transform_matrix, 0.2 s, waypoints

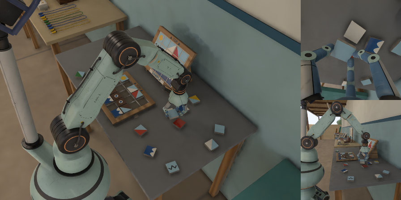R 454 -189 66, 0 -2 -100, 85 -53 1, 37, tips 0 -53 147, 12 6 147, -12 6 147. Base. Camera -298 -577 1074, 54 40 -74, 60 -80 1
matrix: 0.533 0.846 0.004 0.454 0.846 -0.532 -0.019 -0.189 -0.014 0.013 -1.000 0.066; gripper: 0.037; thumb: 0.000 -0.053 0.147; index: 0.012 0.006 0.147; middle: -0.012 0.006 0.147
base: 0.000 0.000 0.000

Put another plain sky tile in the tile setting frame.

matrix: 0.480 0.877 0.006 0.456 0.877 -0.480 -0.006 -0.134 -0.002 0.008 -1.000 0.066; gripper: 0.022; thumb: 0.000 -0.046 0.146; index: 0.009 0.002 0.144; middle: -0.009 0.001 0.144
